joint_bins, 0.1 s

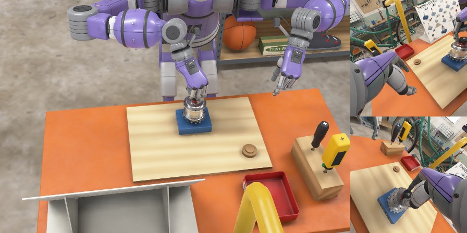R joints 140 45 -90 120 79 -70 51, 494 -61 149, -1 0 -100, 88 48 -1, 12, tips 14 27 124, 15 65 126, 7 44 66, -10 41 58. L joints 139 75 -87 125 89 -66 49, 473 201 158, -5 -26 -97, -98 17 0, 33, tips 14 -13 124, 15 -80 126, 6 -44 74, -10 -40 66. Torso joints 329. Camera 1424 -242 1119, -66 8 -75, 10 99 2

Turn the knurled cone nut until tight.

135 115 122 127 124 105 175 0 128 128 128 128 128 128 128 128 127 128 128 128 128 128 128 128 128 128 128 88 128 128 128 128 128 128 128 128 128 128 128 128 128
